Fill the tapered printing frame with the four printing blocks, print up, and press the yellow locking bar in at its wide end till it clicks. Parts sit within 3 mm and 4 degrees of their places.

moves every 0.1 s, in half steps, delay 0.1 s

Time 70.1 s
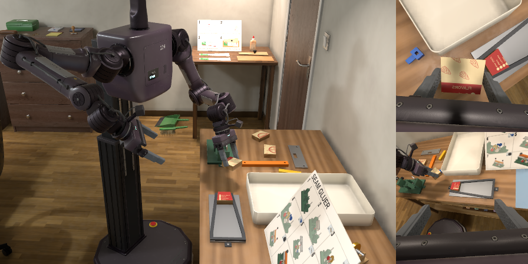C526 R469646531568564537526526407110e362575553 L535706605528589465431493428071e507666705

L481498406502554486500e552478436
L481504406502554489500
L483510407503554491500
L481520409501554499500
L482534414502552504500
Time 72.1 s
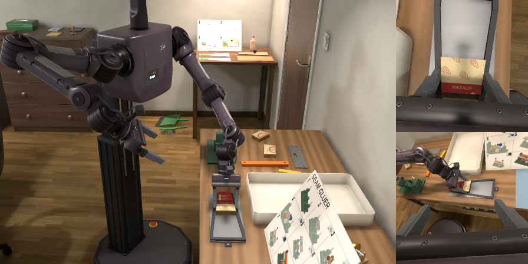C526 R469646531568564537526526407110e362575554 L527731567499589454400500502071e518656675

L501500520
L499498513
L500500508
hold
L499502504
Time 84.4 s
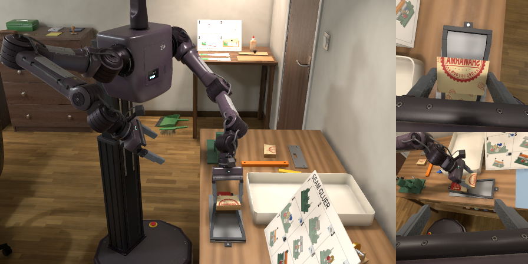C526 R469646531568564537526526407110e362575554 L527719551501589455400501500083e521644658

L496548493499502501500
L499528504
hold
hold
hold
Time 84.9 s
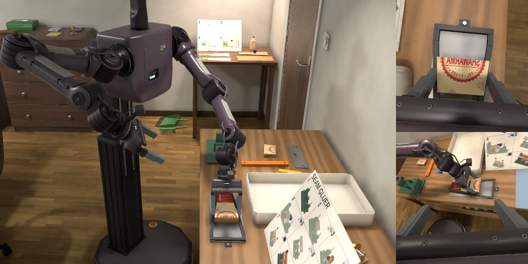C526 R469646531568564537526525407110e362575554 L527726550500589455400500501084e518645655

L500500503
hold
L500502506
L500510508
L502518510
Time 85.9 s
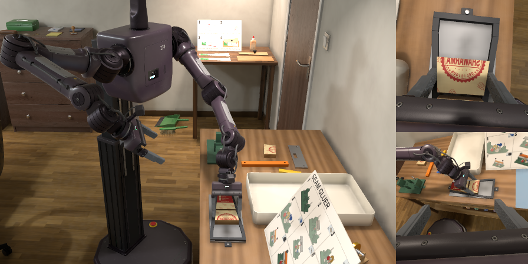C526 R469646531568564537526526407110e362575554 L527731553500589455400500501084e518647658

L501498517
L500498511
L499502510
hold
L500502508
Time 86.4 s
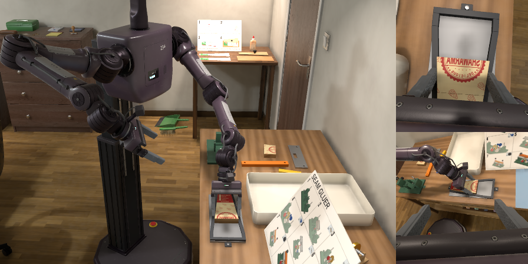C526 R469647531568564537526526407110e362575554 L527731555500589454400500501084e519648660

hold
hold
hold
L500498503500500500500
hold
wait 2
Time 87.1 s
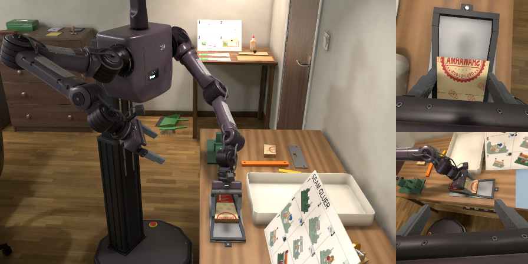C526 R469646531568564537526525407110e362575554 L527731555500589454400500501083e519648660

L499498504500500500513
hold
hold
hold
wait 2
L499496501
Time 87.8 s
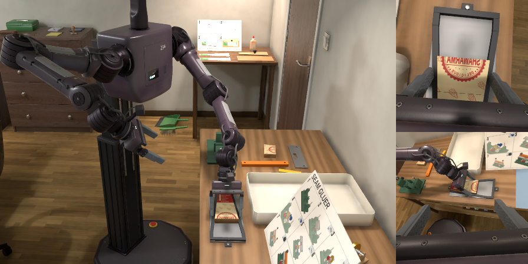C526 R469646531568564537526525407110e362575554 L527731555499589454400500501096e519648660

L499480504501500499500
L502458507
L502436507
L499422504
L497422503
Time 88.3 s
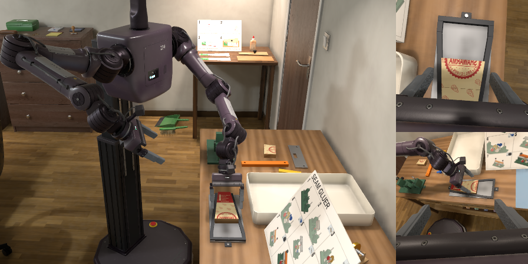C526 R469646531568564537526526407110e362575554 L527719556500589454400501501096e523646663

L500434503
L499458501
L499484501
hold
hold
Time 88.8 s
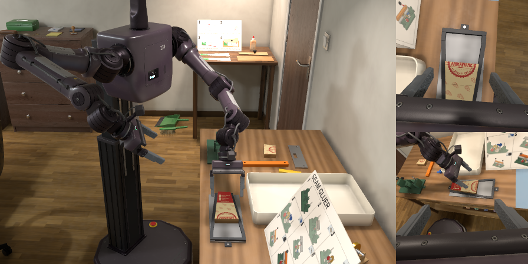C526 R469646531568564537526526407110e362575554 L527709556500589455400501501096e525643664

hold
hold
L499498504
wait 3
B503496500
B509489500
B516480500
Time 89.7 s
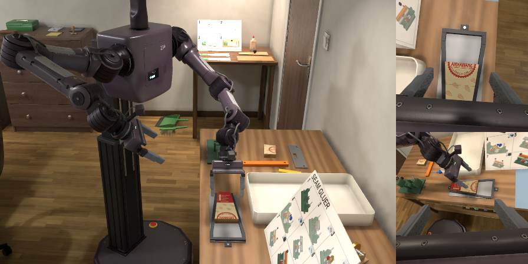C526 R469646530568564536526525407110e362575551 L527709554500589454400501501096e526644661

B522471500
B528463501
B533458501
B537454500
B539451500
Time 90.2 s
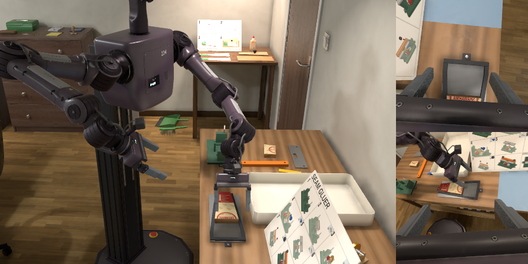C526 R473647502568564537526526407110e366575524 L531709527500589455400501501096e529643635

B539450501
B538451501
B537453501
B534457501
B529462500
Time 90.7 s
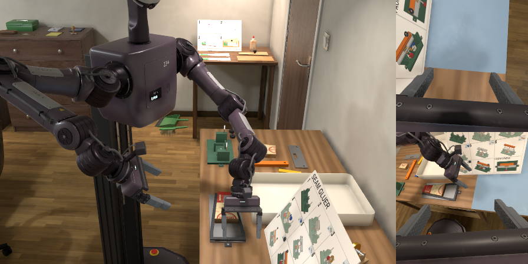C526 R477647469568564537527526407110e370575491 L536710494500589455400501500096e533644602

B524470500
B518478500
B510487500
B503495500
hold
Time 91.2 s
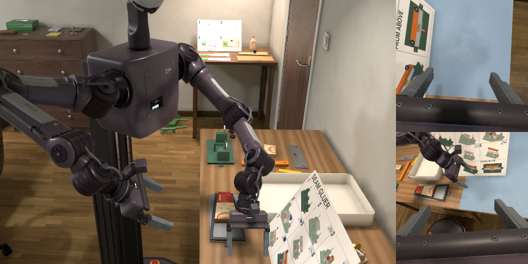C526 R479647455567564537527526407110e371575478 L537710480500589455400500500096e535644589

hold
hold
hold
hold
hold
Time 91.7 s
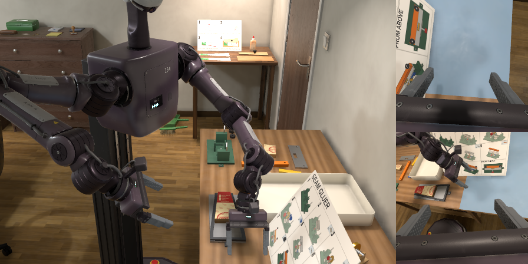C526 R479647456568564537527526407110e372575478 L537710481500589455400500500096e535643589

hold
hold
hold
L507496531501494499513
L516494562503488497500
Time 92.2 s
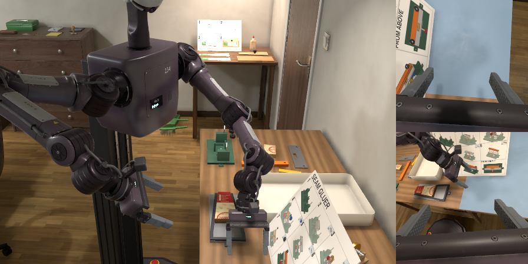C526 R479646456568564537527526407110e372575478 L538709483501589455400501499096e536644591

L524492586503482494500
L526490601504478493500
L526488607503478494500
L527488605503478494500e507510586
L529490604503478491500e503506585
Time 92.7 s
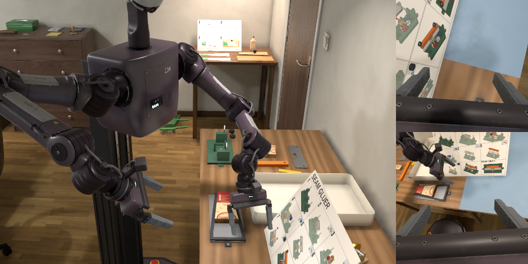C526 R479646456568564537527525407110e372575478 L545706510515590459402507479109e540648615

L530492605503478491500e501500586
L529492607503476494500
L528492608503476494500
L528494608504478496500
L528494608503478497500
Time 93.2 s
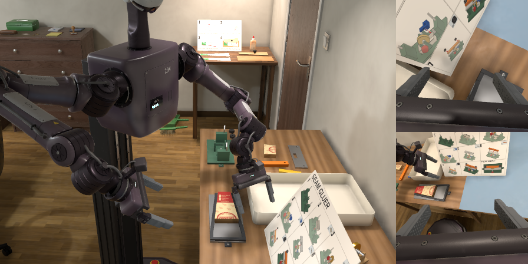C526 R479646456568564537527526407110e372575478 L554704539529589466410514459109e540645639

L526498610504478498500
L526500610506478500500
L526500607507478501500
L528500608507478501500
L525500608507478501500
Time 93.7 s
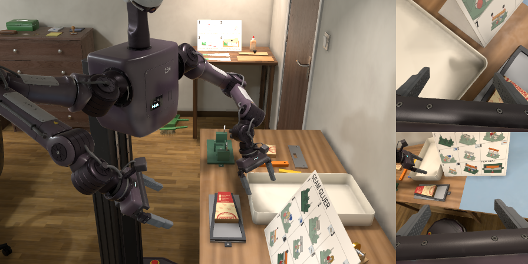C526 R479646456568564537527526407110e372575478 L561704569535591478421516441109e536634661

L526500610506478500500
L526500610506478500500
L525500608507478498500
L525500608507478498500
L525498608506478497500
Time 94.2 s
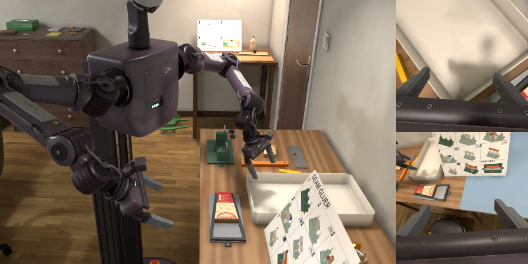C526 R479646456568564537527525407110e372575478 L569704598539592491435521427109e530616677

L526498610504478496500
L523500610503478497500
L525500608501480499500
L525502608501480499500
L523504607497480500500
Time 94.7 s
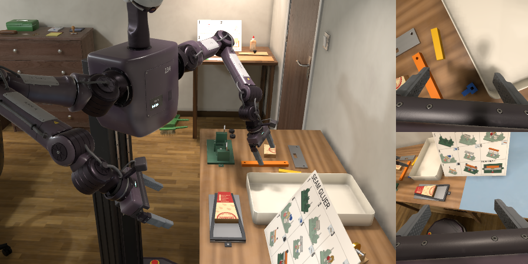C526 R479646456568564537527525407110e372575478 L576704628542591502452524416109e524595684

L523506604493480502500
L523508604490482505500
L522510603489482506500
L522510603489482506500
L522512603488482507500
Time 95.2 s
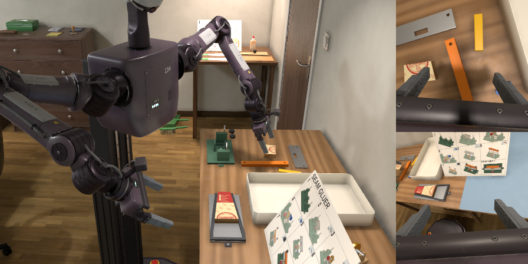C526 R479646456568564537527525407110e372575477 L583707657538593501467514407109e520583684

L522512603488482507500
L520514601489482506500
L519526594489482506500
L515540583490484505500
L510550556494490503500
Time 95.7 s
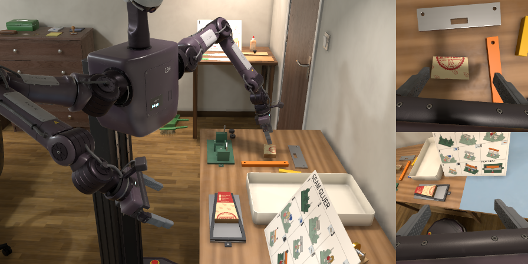C526 R479646456568564537527525407110e372575477 L589714684532595496483501401109e521587685

L504550528497494503500
L499532510
L499508501
hold
hold
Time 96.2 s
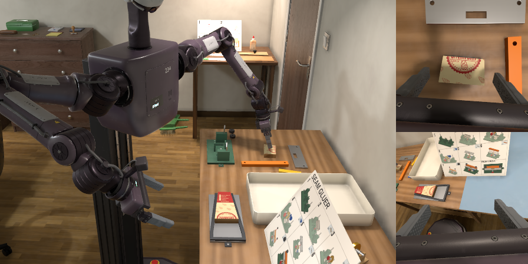C526 R479646456567564537527525407110e372575477 L590721687530595496486500401109e523595685

hold
hold
L499498499
hold
L499498499
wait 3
L501516499
